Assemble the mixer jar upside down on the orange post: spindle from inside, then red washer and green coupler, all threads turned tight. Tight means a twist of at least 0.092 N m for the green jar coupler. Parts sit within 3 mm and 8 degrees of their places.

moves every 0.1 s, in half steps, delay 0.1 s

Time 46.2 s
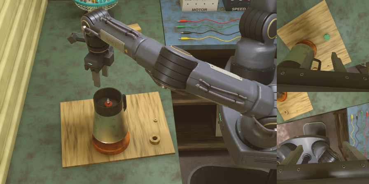C545 R560666541500600500511500599110e624633578 L471734497500600500538500593046e523667439

L498594520500464500500e478548518
L500590512502466500500
L500578506502466502500
L500558502500468502500
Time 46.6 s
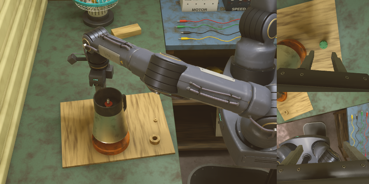C545 R559666541500600500511500599110e624633578 L470757502501600500508500600046e518678444

L502532500500476500500
L502512500
hold
hold
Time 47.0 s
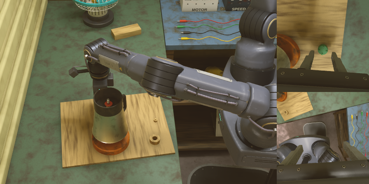C545 R560666541500600500511500599110e624633578 L470763502500600500494500600046e518680445

hold
L502518498
L502538498
L500542498
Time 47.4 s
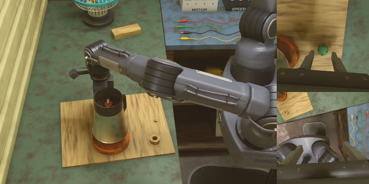C545 R560666541500600500511500599110e624633578 L470767502501600500494500600046e517682445

L500532498
L502520500
hold
hold
